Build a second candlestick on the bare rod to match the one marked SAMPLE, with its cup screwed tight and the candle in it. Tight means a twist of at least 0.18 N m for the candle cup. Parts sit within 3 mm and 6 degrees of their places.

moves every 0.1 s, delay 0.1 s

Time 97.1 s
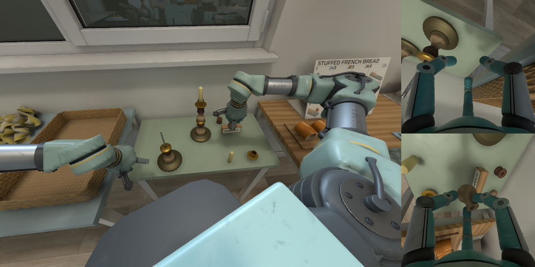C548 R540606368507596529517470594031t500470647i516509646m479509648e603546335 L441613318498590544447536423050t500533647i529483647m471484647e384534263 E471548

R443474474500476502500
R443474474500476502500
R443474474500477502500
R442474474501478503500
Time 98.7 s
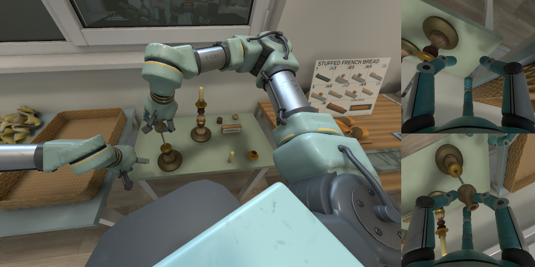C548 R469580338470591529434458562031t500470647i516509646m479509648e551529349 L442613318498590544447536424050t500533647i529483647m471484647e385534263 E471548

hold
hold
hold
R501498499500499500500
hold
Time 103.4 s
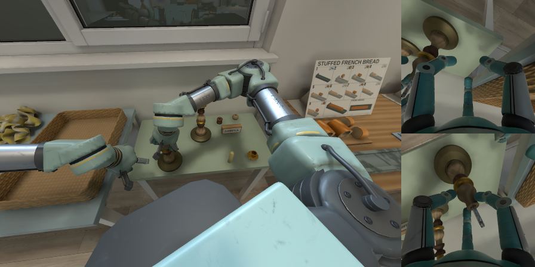C548 R468608339472590533432457559046t500463647i523513646m474513648e546545351 L442613318498590544447536423050t500533647i529483647m471484647e385534263 E471548

Rt500502500m496504499
Rt500503500
Ri501500500
hold
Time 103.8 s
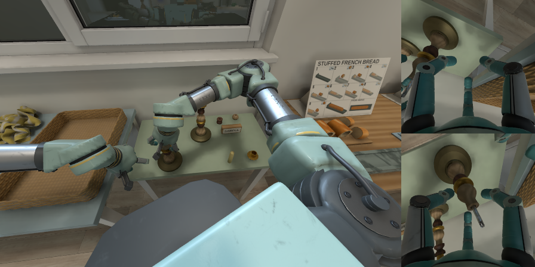C548 R468608339472590533431457559058t500463647i532518647m468518647e546545351 L442613318498590544447536424050t500533647i529483647m471484647e385534263 E471548

Rm501500500
hold
R503495497499503501500
R508490493497507503500
R516485492494514505500
R524483493491522508500
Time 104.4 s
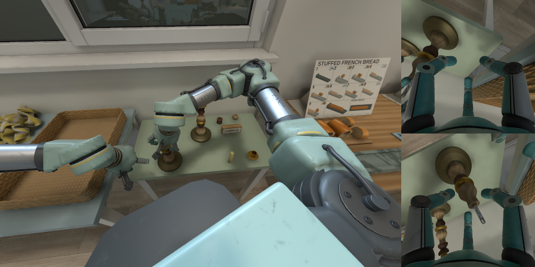C548 R471606337472590533438457566057t500463647i532518647m469518647e548545351 L442613318498590544447536424050t500533647i529483647m471484647e385534263 E471548

R531485499489528510500e532510499
R535490505488532511500e541516499
R536496513488533511500
R536500519488533511500
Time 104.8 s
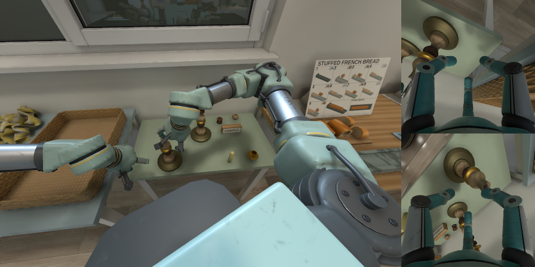C548 R482602339472591530473462589057t500463647i532518647m469518647e562549351 L441613318498590544447536424050t500533647i529483647m471484647e385534263 E471548

R536504522488533511500
R536506524487533511500
R535507525487533511500
R534507525487533511500
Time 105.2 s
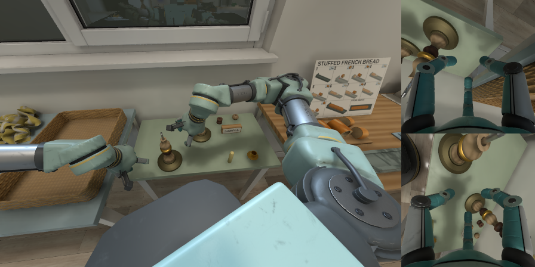C548 R495604347471592527517477596057t500463647i532518647m469518647e580556346 L441613318498590544447536424050t500533647i529483647m471484647e385534263 E471548

R533507524488533510500
R532506524488533509500
R531506523487533509500
R530506523487533509500
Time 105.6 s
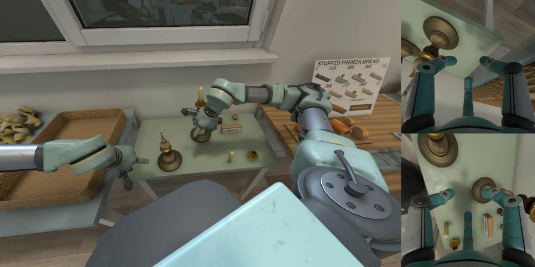C548 R507607356470592524557497582057t500463647i532518647m469518647e594560340 L441613318498590544447536424050t500533647i529483647m471484647e385534263 E471548

R530507523487533509500
R529507523487533509500
R528506523487534509500
R527506523487534508500
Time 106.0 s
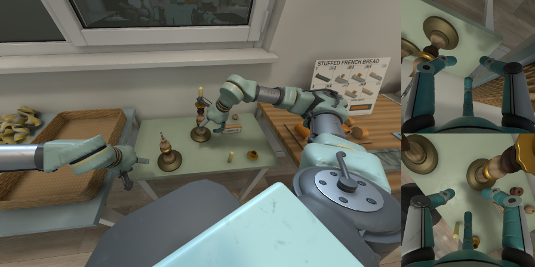C548 R517610365469593521585517550057t500463647i532518647m469518647e603562334 L441613318498590544447536424050t500533647i529483647m471484647e384534263 E471548

R526506524487534508500
R526506526487533507500
R525505528487533507500
R524505530487533507500
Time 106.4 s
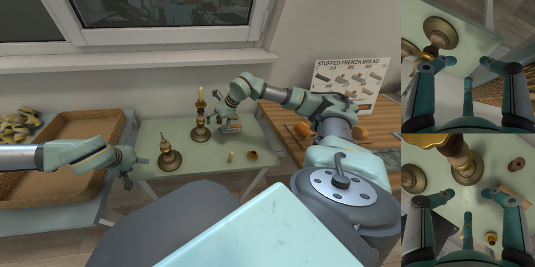C548 R527613375469593518595530506057t500463647i532518647m469518647e607563330 L441613318498590544447536423050t500533647i529483647m471484647e384534263 E471548

R522505532487534507500
R521505534487534507500
R520504536487534506500
R519504539487534506500
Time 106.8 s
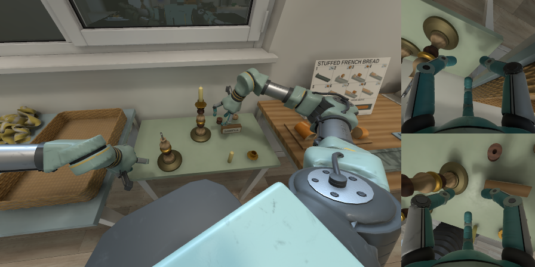C548 R535615388468593516585536461057t500463647i532518647m469518647e606564331 L441613318498590544447536423050t500533647i529483647m471484647e384534263 E471548

R517505540487534506500
R516508539487534505500
R514512536487533505500
R511515533487533505500
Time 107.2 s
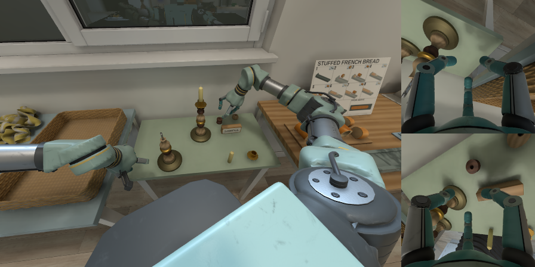C548 R541619402468594513557530424057t500463647i532518647m469518647e599567335 L441613318498590544447536423050t500533647i529483647m471484647e384534263 E471548

R507519527488531504500
R504522520490527503500
R501522512492521502500
R500519505495514501500
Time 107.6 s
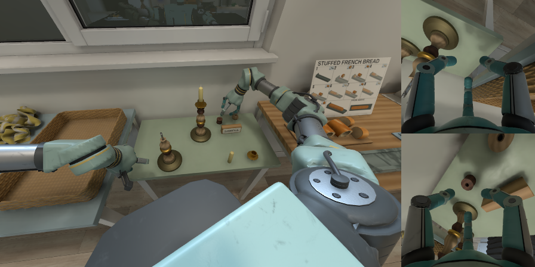C548 R543627411467594511525520405057t500463647i532518647m469518647e591571339 L441613318498590544447536423050t500533647i529483647m471484647e384534262 E471548

R499512501497508501500
R499505500499504500500
R499500499
hold
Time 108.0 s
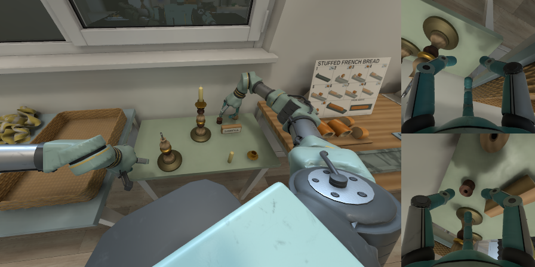C548 R543630412467594511518517403057t500463647i532518647m469518647e589572340 L441613318498590544447536423050t500533647i529483647m471484647e384534263 E471548

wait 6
R499497498
hold
hold
hold
